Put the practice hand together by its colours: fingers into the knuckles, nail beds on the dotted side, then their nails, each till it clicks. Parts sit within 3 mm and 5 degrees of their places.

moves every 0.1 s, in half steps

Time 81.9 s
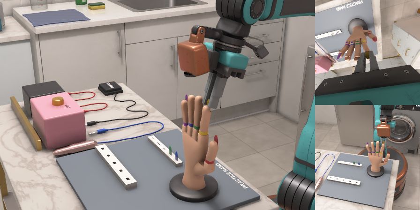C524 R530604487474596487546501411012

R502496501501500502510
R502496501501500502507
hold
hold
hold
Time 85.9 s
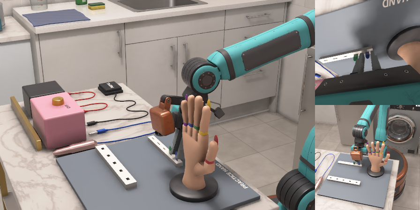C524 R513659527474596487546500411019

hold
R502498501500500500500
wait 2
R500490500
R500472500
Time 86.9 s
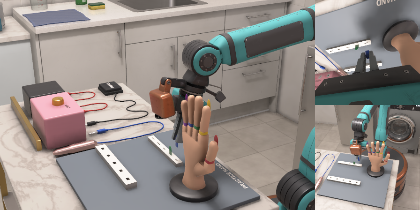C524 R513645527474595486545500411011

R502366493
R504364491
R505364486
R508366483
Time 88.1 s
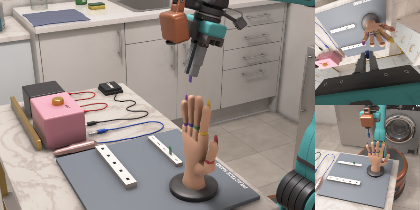C524 R521592505474596487545500411011

R515498463
hold
hold
hold
hold
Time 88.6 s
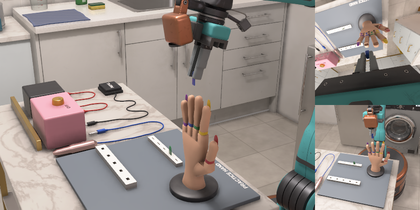C524 R522592502474596486545499411011

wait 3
R504508501
R507524502501502502500
R507536504
R505540505
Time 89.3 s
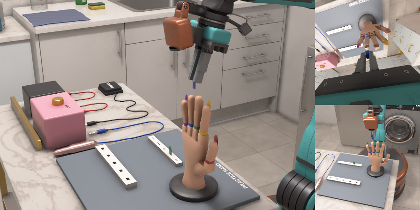C524 R522596502473595486545500410011

R502534501
R498526499
R498520499
R498518499
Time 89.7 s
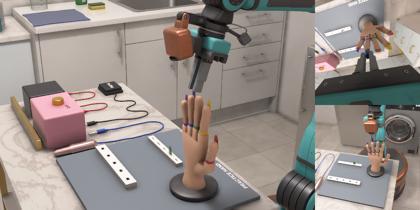C524 R522601502473595486544500410011

R500518500
R500518500
R500516500
hold
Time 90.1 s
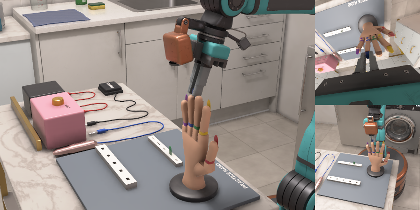C524 R522603502473595486544500410011

R500508500
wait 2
R500504500
R502498501
R502496501
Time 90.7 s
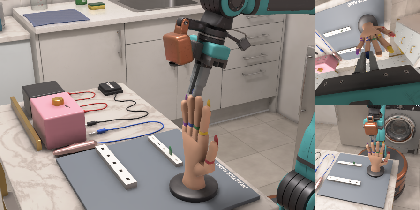C524 R522603502473595486544500410011

hold
hold
R502496501500500500510
R502496501501500502506
hold
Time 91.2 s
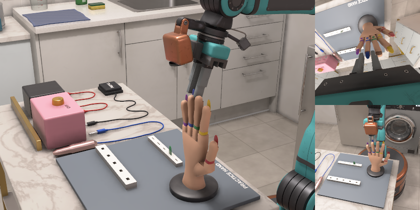C524 R522603502473595486544500410017

hold
R502498501500500500500
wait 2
R501488502
R501472502
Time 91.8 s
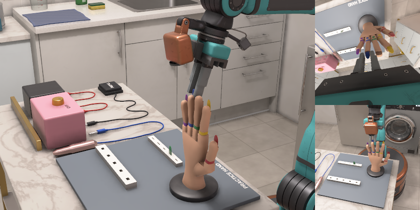C524 R522603502473595487544500410017

R504464507
R510468516
R517496535500500500506
R524532554
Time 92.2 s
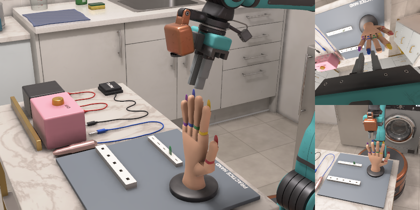C524 R523599504473595486545500410023

R518566570
R502588580
R479596584
R460596585
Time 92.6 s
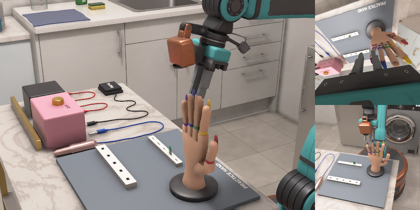C524 R524611516473595486545500410023

R449596582502498501500
R444598577
R445606566
R453614556
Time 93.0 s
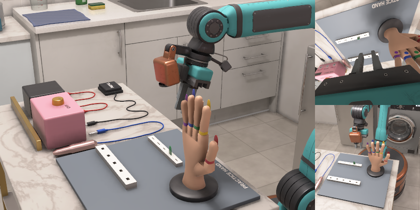C524 R515628529473595486545500411023

R464618543
R477614531
R488598518
R494574510
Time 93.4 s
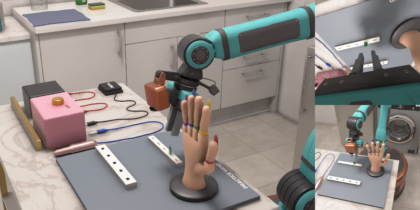C524 R510647535473595487545500411023

R499546504500500500500
R501522502
hold
hold
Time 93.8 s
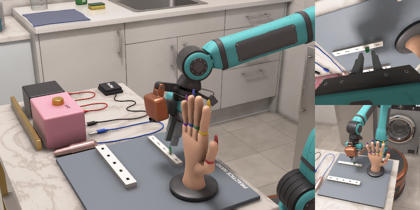C524 R509653535473595487545500411023

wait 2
R502504499
R502518499
R502530499
R502532499
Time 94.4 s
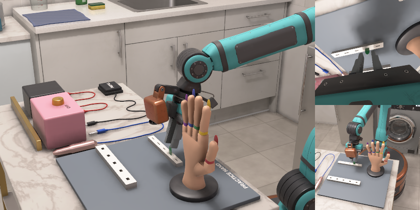C524 R509655535473595487545500411023

R504526499
hold
R502506499500500500477
hold
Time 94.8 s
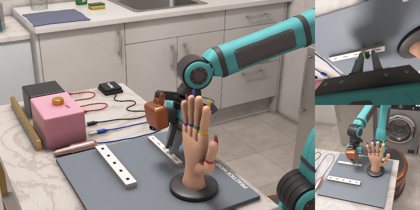C524 R509659535473595487545500411019

hold
hold
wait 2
R502488501
R502470501
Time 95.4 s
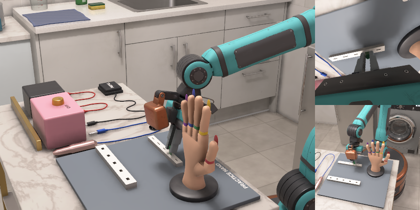C524 R509659535473595487545500411013

R502438499
R503402495
R505376488
R509362481
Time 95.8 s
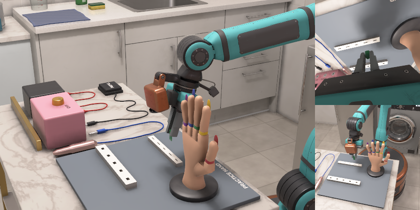C524 R510646534473595487545500411013

R514360474
R517362464
R521366455
R525370446
